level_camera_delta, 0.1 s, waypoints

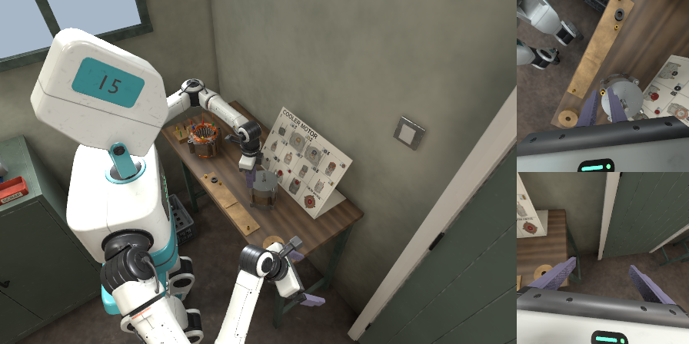R 145 870 390, 58 79 19, 32 0 -95, 128. L -27 950 825, 0 100 0, 28 0 96, 24. Camera 1891, 0 73 68, 100 0 0

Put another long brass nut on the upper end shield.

R500500500 L499482489500471500500
